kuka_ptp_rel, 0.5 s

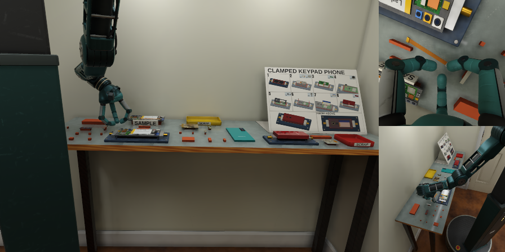R joints -80 32 50 -43 -115 -57, 238 363 26, 14 -17 -97, -63 74 -23, 21, tips 0 -19 137, 16 9 136, -16 9 136. Torso joints 705. Base. Camera -163 -530 296, 64 72 -28, 75 -66 3

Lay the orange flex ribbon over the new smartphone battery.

PTP_REL {A1 -0.14, A2 2.23, A3 -8.77, A4 1.59, A5 4.97, A6 5.10}
GRIP(21.6)
